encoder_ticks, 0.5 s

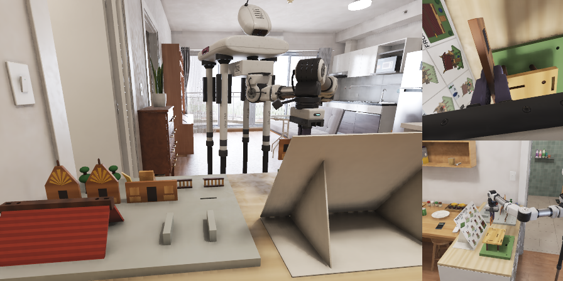R joints -21 91 81 80 -89 -99 46, 802 -188 174, 0 1 -100, -97 26 0, 8. Torso joints 681. Base. Camera 1286 -661 344, -92 33 -23, 34 94 -1
1808,3078,2968,2961,1038,917,2572,8,681,0,0,2048

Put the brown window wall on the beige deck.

1674,3079,2959,2932,1044,909,2728,0,682,0,0,2048
